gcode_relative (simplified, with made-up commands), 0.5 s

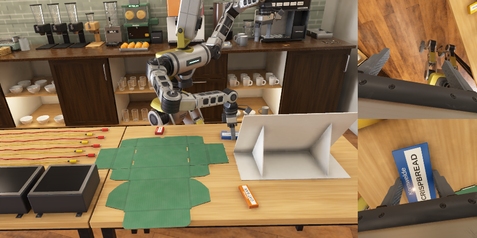R 439 -69 16, 10 8 -99, 62 -78 0, 60. L 314 344 410, 0 0 -100, 0 -100 0, 110. Base. Camera 1100 -1042 702, -66 60 -46, 69 72 -4

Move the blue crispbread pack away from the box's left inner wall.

T1 G91 G1 X-15.8 Y19.5 Z35.7 A0.0 B0.0 C1.7 S49.7
